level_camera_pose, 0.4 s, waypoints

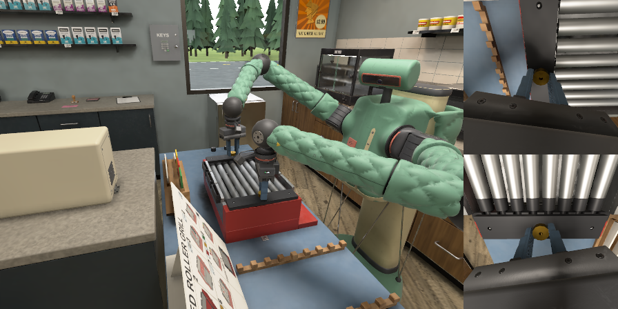R 4 452 1067, 0 100 0, -88 0 -48, 29. L 104 453 721, 0 100 0, -2 0 100, 28. Base. Camera 613, 0 40 92, 100 0 0
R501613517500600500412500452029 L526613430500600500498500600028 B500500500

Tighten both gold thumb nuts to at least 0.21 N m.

R501614517500600500400500498039 L526613430500600500544500590043
